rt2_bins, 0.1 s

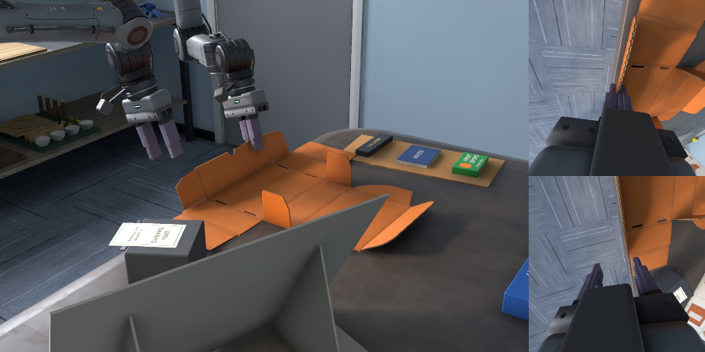R 362 -159 116, 27 9 -96, 96 0 27, 56. L 404 81 57, 32 -9 -94, 95 1 32, 6. Base. Camera 1284 -1003 631, -56 71 -42, 79 61 -3

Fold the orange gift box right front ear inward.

0 128 128 123 127 127 128 104 131 127 129 127 141 128 255 128 128 128
